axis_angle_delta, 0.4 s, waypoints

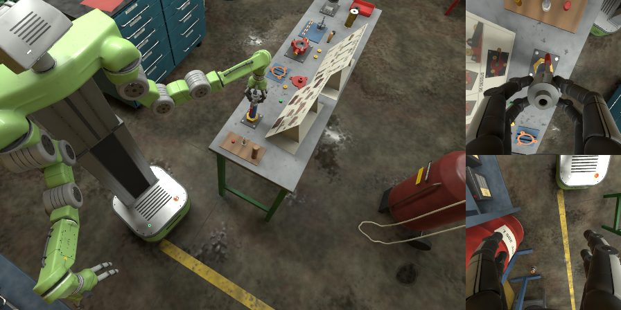R 434 -377 215, 0 0 -100, 0 100 0, 126, tips 18 -74 147, 18 74 147, -18 74 147, -18 -74 147. L 322 695 195, 1 -2 -100, -90 -43 0, 29, tips 20 22 146, 18 -23 146, -18 -22 145, -18 22 145. Base. Camera 794 -93 1261, -28 37 -88, 76 65 3

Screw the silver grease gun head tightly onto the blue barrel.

right position: 0.0 0.0 0.0; rotation: 1.00 -0.01 0.04 0.1
left position: 0.0 0.0 -1.7; rotation: -0.71 0.60 -0.38 0.1; gripper: 1.4; thumb: -0.1 -2.6 -1.2; index: 0.2 3.8 -2.0; middle: 0.2 3.6 -1.8; ring: 0.2 -3.6 -1.8
base: 0.0 0.0 0.0
